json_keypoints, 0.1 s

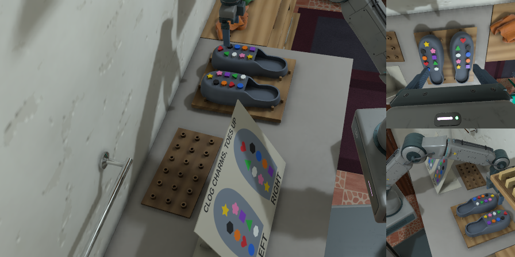R 536 -401 227, 0 0 -100, -28 -96 0, 110. Base. Camera 564 864 1272, 7 -63 -77, -100 -1 -8
{"arm": {"points": [535.8, -401.1, 347.4, 554.0, -338.4, 227.5, 517.1, -463.1, 227.3]}, "base": [0.0, 0.0, 0.000]}

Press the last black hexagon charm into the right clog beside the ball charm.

{"done": true}
